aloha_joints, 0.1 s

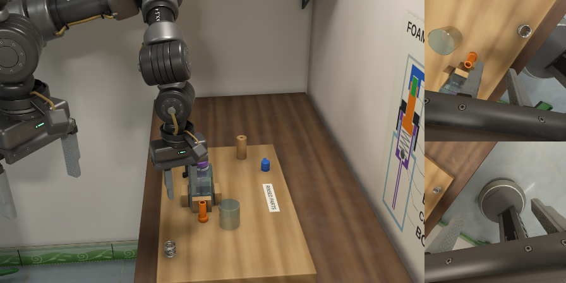R joints 149 25 -122 136 -50 34 -137, 360 -180 343, 0 0 -100, -42 -91 0, 110. L joints 107 15 -118 105 -63 10 113, 499 127 139, 0 0 -100, -90 -43 0, 38. Torso joints 704. Base. Camera 682 -754 738, -11 87 -47, 99 11 -3
[1.863, 0.262, -2.062, 1.831, -1.105, 0.171, 1.979, 0.34, 2.597, 0.431, -2.136, 2.368, -0.866, 0.594, -2.391, 1.00, 0.704, 0.000, 0.000, 0.000]

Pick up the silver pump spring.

[1.788, 0.141, -2.040, 1.769, -1.100, 0.127, 2.047, 0.34, 2.597, 0.432, -2.136, 2.368, -0.866, 0.594, -2.392, 1.00, 0.703, 0.000, 0.000, 0.000]
